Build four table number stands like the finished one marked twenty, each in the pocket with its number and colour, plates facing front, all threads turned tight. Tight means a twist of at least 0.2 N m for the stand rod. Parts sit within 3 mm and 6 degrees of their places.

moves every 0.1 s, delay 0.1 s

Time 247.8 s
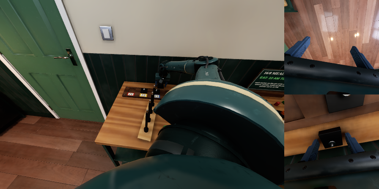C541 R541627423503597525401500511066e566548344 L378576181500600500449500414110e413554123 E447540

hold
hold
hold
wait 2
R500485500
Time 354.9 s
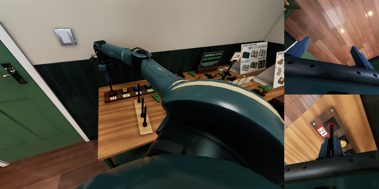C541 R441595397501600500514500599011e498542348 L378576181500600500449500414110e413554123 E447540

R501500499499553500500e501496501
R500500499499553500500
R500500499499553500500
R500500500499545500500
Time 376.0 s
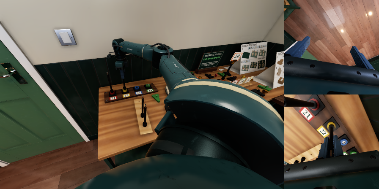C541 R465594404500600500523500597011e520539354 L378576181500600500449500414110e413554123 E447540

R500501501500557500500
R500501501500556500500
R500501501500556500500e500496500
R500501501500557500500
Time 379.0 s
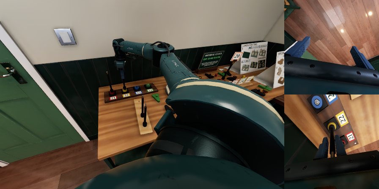C541 R465594404500600500512500401019e521537353 L378576181500600500449500414110e413554123 E447540

R500501500501441500500
R500500500501440500500
R500500500500440500500
R500500500500440500500
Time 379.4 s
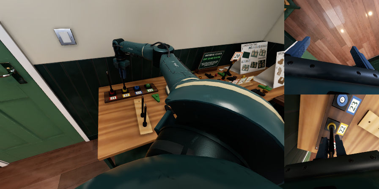C541 R465594404500600500585500447019e521538353 L378576181500600500449500414110e413554123 E447540

R500500500501441500500
R500500500501441501500
R500500500501441501500
R500500500501440500500
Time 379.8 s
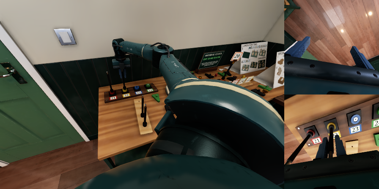C541 R465594404500600500594500533019e520539353 L378576181500600500449500414110e413554123 E447540

R500500500501440500500
R500500500501441500500
R500500500500441500500e500498499
R500500500500441500500
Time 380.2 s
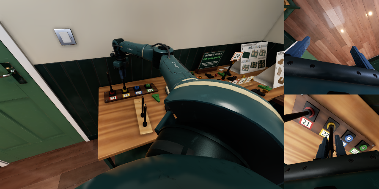C541 R465594404500600500532500595019e521540353 L378576181500600500449500414110e413554123 E447540

R499500500501440501500
R500501500501440501500
R500500501501440500500
R500500501501440500500
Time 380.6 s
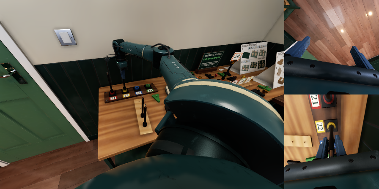C541 R465594404500600500446500584019e521540353 L378576181500600500449500414110e413554123 E447540

R500500500500441500500
R501500500500441500500
R500500500501441500500
R500500500501440500500
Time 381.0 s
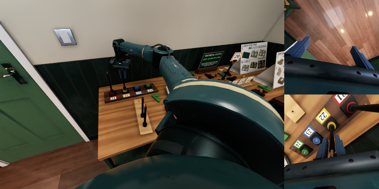C541 R465594404500600500401500511019e521540353 L378576181500600500449500414110e413554123 E447540

R500500499501444500500
R500500499500465500500e499496500
R500500500
hold
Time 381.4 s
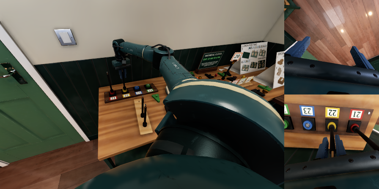C541 R465594404500600500420500440019e521540353 L378576181500600500449500414110e413554123 E447540

hold
R500500500500500500481
hold
hold
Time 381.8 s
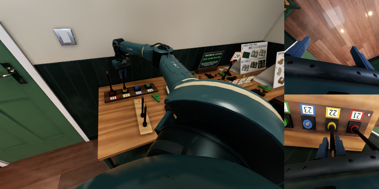C541 R465594404500600500421500439015e520539353 L378576181500600500449500414110e413554123 E447540

hold
R500500500500504500500
R500500500500525500500
R499500500500547500500
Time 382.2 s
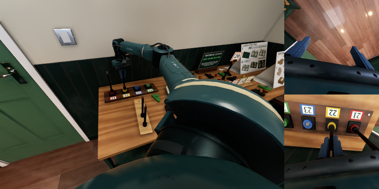C541 R465594404500600500419500441011e520539353 L378576181500600500449500414110e413554123 E447540

R499500500499557500500
R499500500499559500500
R500500500500560500500
R500500500500560501500
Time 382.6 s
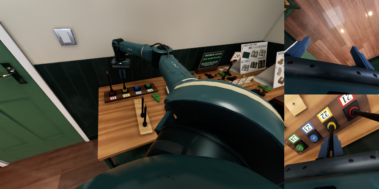C541 R465594404501600500401501516011e520539353 L378576181500600500449500414110e413554123 E447540

R500500501499560501500
R500500501499560500500
R499500500500559500500
R500500500500559500500
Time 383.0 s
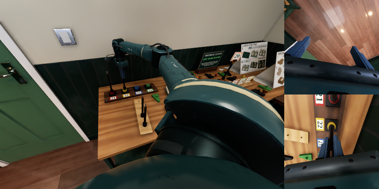C541 R465594404501600499451501587011e520540353 L378576181500600500449500414110e413554123 E447540

R500500500500559501500
R500500500500560501500e502496501
R499500500499559500500
R499500501499560500500
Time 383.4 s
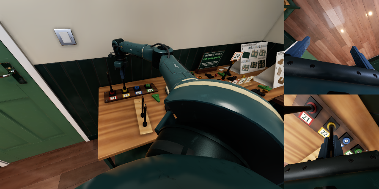C541 R465594404501600500537500593011e520539353 L378576181500600500449500414110e413554123 E447540

R499500500500559500500
R500500500500560501500
R500500500500560501500
R500500501499559500500
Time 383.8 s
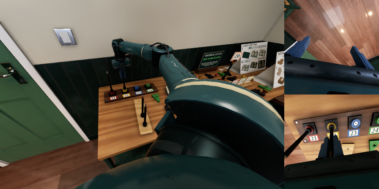C541 R465594404501600500596499528011e520539353 L378576181500600500449500414110e413554123 E447540

R499500501499559500500
R499500500500560500500
R500500500500559500500
R500500501499559501500
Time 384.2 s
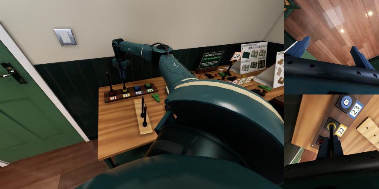C541 R465594404501600500582499443011e520539353 L378576181500600500449500414110e413554123 E447540

R500500500499559501500e501498501
R499501500500560500500
R499500500500560500500
R499500500499556500500
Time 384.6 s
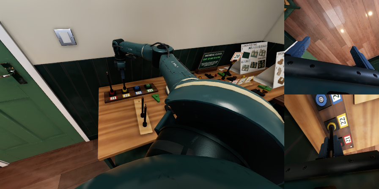C541 R465594404500600500507500400011e520539353 L378576181500600500449500414110e413554123 E447540

R500500501499534501500
R500500500500512501500
hold
hold
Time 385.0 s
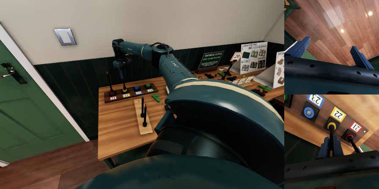C541 R465594404501600500455500411011e520539353 L378576181500600500449500414110e413554123 E447540

R499500500500500501510
R499500500500500501508
hold
hold
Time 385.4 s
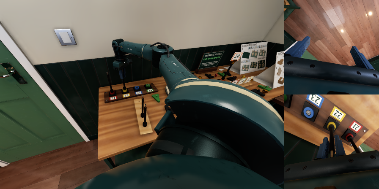C541 R465594404500600500454500411019e520539353 L378576181500600500449500414110e413554123 E447540

R501500500500495500500
R500500500500475500500
R500500500501453500500
R500501500501443500500
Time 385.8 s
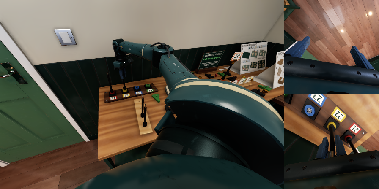C541 R465594404500600500470500405019e520539353 L378576181500600500449500414110e413554123 E447540

R501501500501441500500
R500500500501441500500e499496500
R500500500500441500500
R499499500500440500500
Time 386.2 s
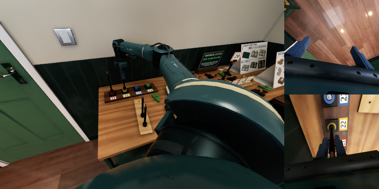C541 R465594404500600500554500416019e520538353 L378576181500600500449500414110e413554123 E447540

R500500500501441501500
R501500500501441501500
R501500500501440500500
R499500500501441500500
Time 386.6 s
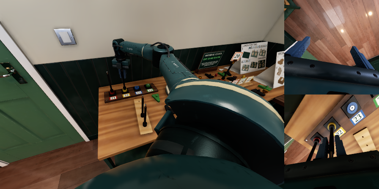C541 R465594404500600499599500490019e520538353 L378576181500600500449500414110e413554123 E447540

R499500500501441500500
R500500500501440500500
R500500500500440500500
R500500501500440500500
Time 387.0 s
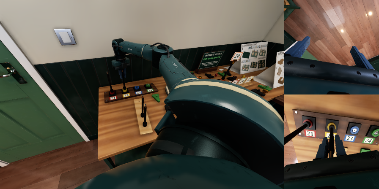C541 R465594404500600500570500571019e520539353 L378576181500600500449500414110e413554123 E447540

R500500500501440501500
R501500500501441501500
R501500500501441500500
R499500500500441500500e498497499
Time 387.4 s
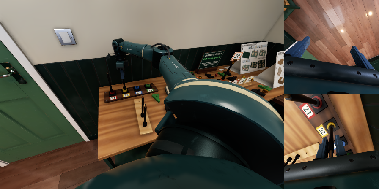C541 R465594404500600500488500599019e521540353 L378576181500600500449500414110e413554123 E447540

R499500500500440500500
R500500500501441501500
R501501500501440501500
R500500500501440500500
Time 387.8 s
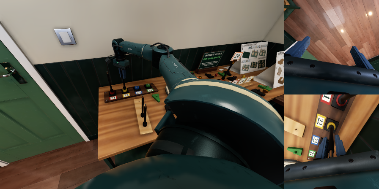C541 R465594404500600500415500553019e521539353 L378576181500600500449500414110e413554123 E447540

R500500500501440500500
R500500500500441500500
R500500500500445500500
R499500500501466500500
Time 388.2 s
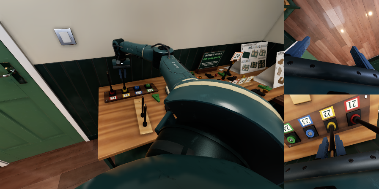C541 R465594404500600500406500466019e521540353 L378576181500600500449500414110e413554123 E447540

R500500500501487500500
R500500500500498500500
hold
R500500500
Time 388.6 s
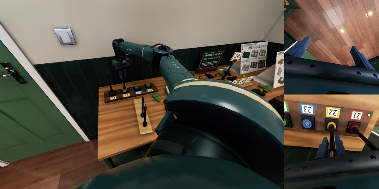C541 R465594404500600500421500439019e521540353 L378576181500600500449500414110e413554123 E447540

R500500500500500500481
hold
hold
R500500500
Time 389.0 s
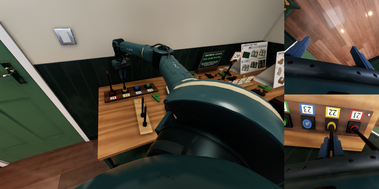C541 R465594404500600500421500439012e520540353 L378576181500600500449500414110e413554123 E447540

R500500500500504500500
R500500500499525500500
R500500500499547500500
R500500500499557500500
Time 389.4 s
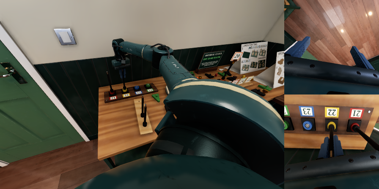C541 R465594404500600500412500452011e520540353 L378576181500600500449500414110e413554123 E447540

R500500500499559500500e501497499
R500500500499560500500
R500500499499560501500
R499500499499559501500
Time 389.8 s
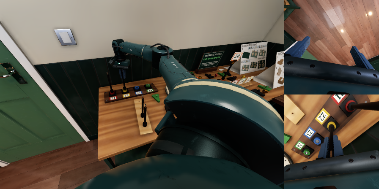C541 R465595404501600500407501538011e520540353 L378576181500600500449500414110e413554123 E447540

R499500500499559501500
R499500500499560501500
R499500500499560501500
R499500500499559501500
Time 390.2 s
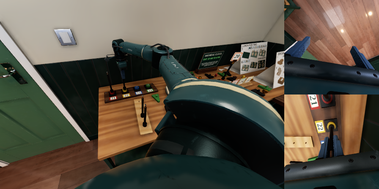C541 R465595404501600500472500596011e520540353 L378576181500600500449500414110e413554123 E447540

R499500500499560501500e501498500
R499500500500560501500
R499500501500560501500
R499500501500560501500
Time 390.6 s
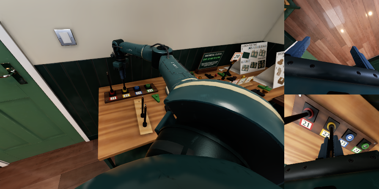C541 R465595404501600500557500582011e520540353 L378576181500600500449500414110e413554123 E447540

R499500501500559501500
R499500501500559501500
R500500501500560501500
R500500501500559501500e503495500
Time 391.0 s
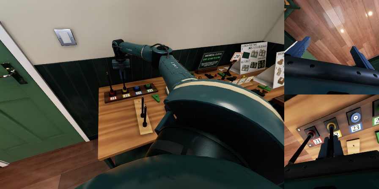C541 R465595404501600499600499507011e520540353 L378576181500600500449500414110e413554123 E447540

R500500501500560500500
R499500501500560500500
R500500501500559500500
R500500501500560500500
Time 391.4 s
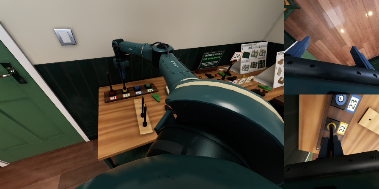C541 R465594404500600500568499426011e520538353 L378576181500600500449500414110e413554123 E447540

R500500501500560500500
R500500500499560500500
R500500500499555500500
R500500500500534500500
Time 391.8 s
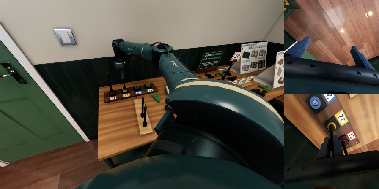C541 R465594404500600500484500401011e520538353 L378576181500600500449500414110e413554123 E447540

R500500500500512500500
hold
hold
R500500500500500500510
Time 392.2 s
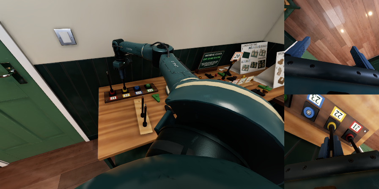C541 R465594404500600500455500411011e520538353 L378576181500600500449500414110e413554123 E447540

R500500500500500500508
hold
hold
R500500500500496500500
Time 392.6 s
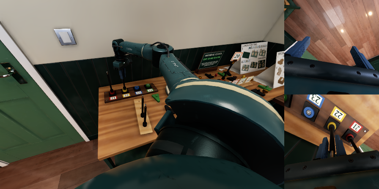C541 R465594404500600500455500411019e520538353 L378576181500600500449500414110e413554123 E447540

R500500500500475501500
R500500500500453501500
R500500500501443500500
R500500500501441500500
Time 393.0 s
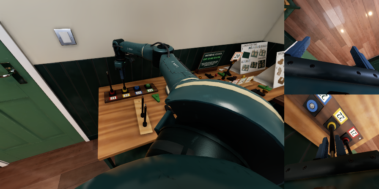C541 R465594404499600500490499401019e520538353 L378576181500600500449500414110e413554123 E447540

R500500500501441500500
R500500500501441500500
R500500500501440500500
R500500500501440500500
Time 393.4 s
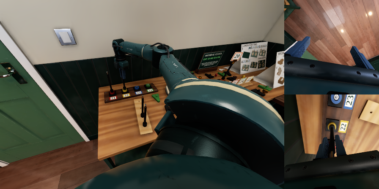C541 R465594404500600500571500430019e520539353 L378576181500600500449500414110e413554123 E447540

R500500500501440500500e500497500
R500500500501441500500
R500500500500441501500
R500501500500441500500
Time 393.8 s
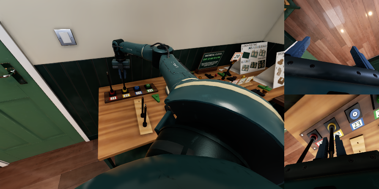C541 R465595404500600500599500512019e520539353 L378576181500600500449500414110e413554123 E447540

R500500500501441500500
R500500500501441501500
R501500500501440501500
R500500500501440500500
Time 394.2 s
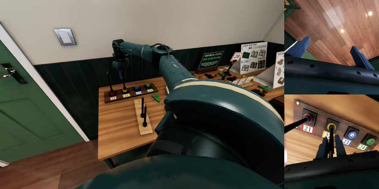C541 R465595404500600500553500585019e520540353 L378576181500600500449500414110e413554123 E447540

R500500500501440500500
R499500500500441500500
R500500500500440500500
R500500500501440500500
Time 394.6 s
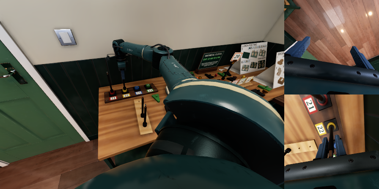C541 R465595404500600500466500594019e520540353 L378576181500600500449500414110e413554123 E447540

R501500500501440501500
R500500500501441501500
R500500500501441500500e500498500
R500500500501441500500
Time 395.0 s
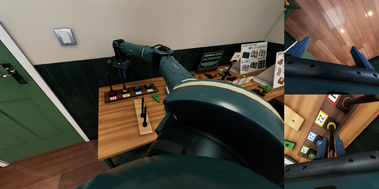C541 R465595404500600500405500532019e521541354 L378576181500600500449500414110e413554123 E447540

R499500500501441500500
R500500500501445500500
R500500500500466500500
R500500500500488500500
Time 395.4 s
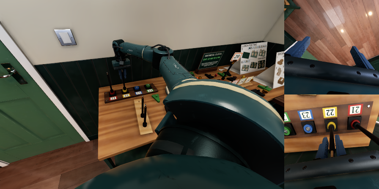C541 R465595404500600500415500448019e521541353 L378576181500600500449500414110e413554123 E447540

hold
hold
R500500500500500500481
hold
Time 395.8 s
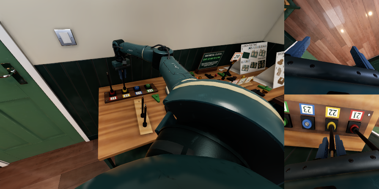C541 R465595404500600500421500439019e521541354 L378577181500600500449500414110e413554123 E447540

hold
hold
R500500500499504500500
R500500500499525500500
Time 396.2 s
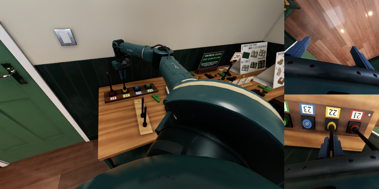C541 R465595404500600500420500439011e521541354 L378576181500600500449500414110e413554123 E447540

R500500500499548500500
R500500500499558500500
R500500500499559500500
R500500499499559501500e501497501
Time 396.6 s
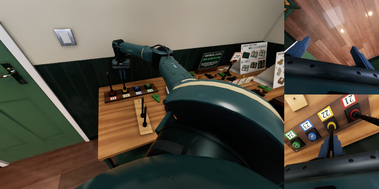C541 R465595404501600500400501505011e520541353 L378576181500600500449500414110e413554123 E447540

R500500499499559501500
R499500500499559501500
R499500500499559501500
R499500500499559501500
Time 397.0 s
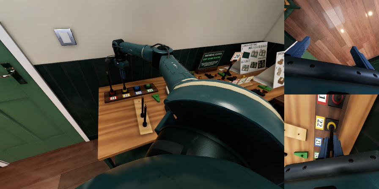C541 R465595404501600500441500581011e520540353 L378576181500600500449500414110e413554123 E447540

R499500500499559501500
R499500500499559501500
R499500500500560501500
R499500500500560501500
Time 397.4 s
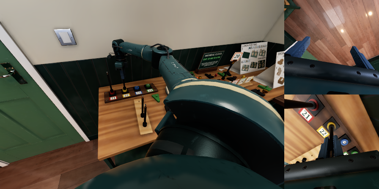C541 R465595404501600500526500597011e520540353 L378576181500600500449500414110e413554123 E447540

R499500501500560501500e501496500
R499500501500559501500
R499500501500559501500
R499500501500559501500
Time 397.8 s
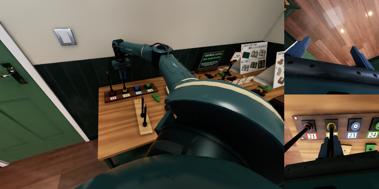C541 R465595404501600499592499540011e520539353 L378576181500600500449500414110e413554123 E447540

R500500501500560501500
R500500501500559501500
R500500501500560500500
R500500501500559500500
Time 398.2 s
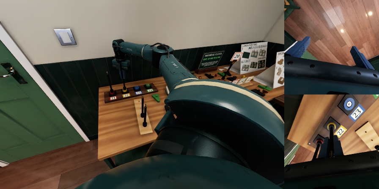C541 R465595404500600499588500453011e520539353 L378576181500600500449500414110e413554123 E447540

R500500501500559500500
R500500501500560500500
R500500501500560500500
R500500500500560500500e500496501
